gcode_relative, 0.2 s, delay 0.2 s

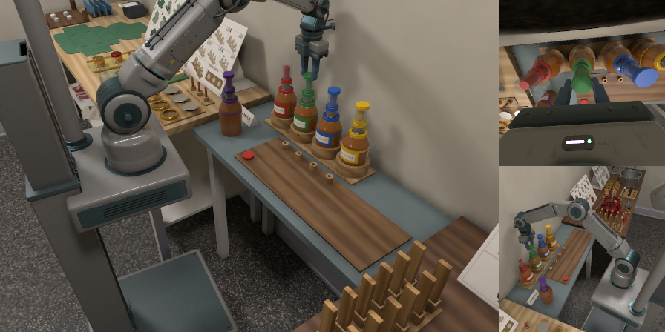R 679 111 255, 1 0 -100, 14 -99 0, 38. Base. Camera -25 -903 816, 34 72 -61, 90 -44 -2

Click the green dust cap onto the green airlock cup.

G91 G1 X0.1 Y0.0 Z-8.0 A0.0 B0.0 C0.0 S28.2
